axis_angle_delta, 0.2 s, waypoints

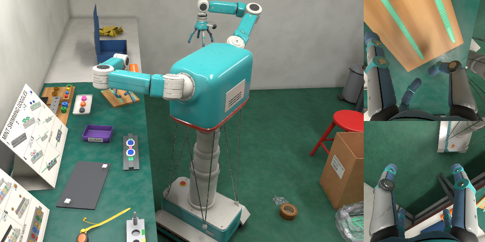R 343 -420 255, -1 0 -100, 69 72 -1, 126, tips 0 -73 123, 72 0 123, 0 72 123, -72 0 123. L 479 139 62, 0 1 -100, -14 -99 -1, 22, tips 0 18 111, 95 0 109, 0 -18 111, -96 0 108. Base. Camera -736 1362 1043, 46 -69 -55, -82 -58 4

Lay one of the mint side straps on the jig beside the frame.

right position: 0.1 -0.1 -0.1; rotation: 0.42 0.87 -0.26 0.1
left position: 0.0 -0.1 0.0; rotation: 0.56 0.76 -0.34 0.1; gripper: 2.2; thumb: 0.0 0.0 0.0; index: 0.1 0.0 -0.1; middle: 0.0 0.0 0.0; ring: 0.0 0.0 0.1
base: 0.9 0.5 -7.0
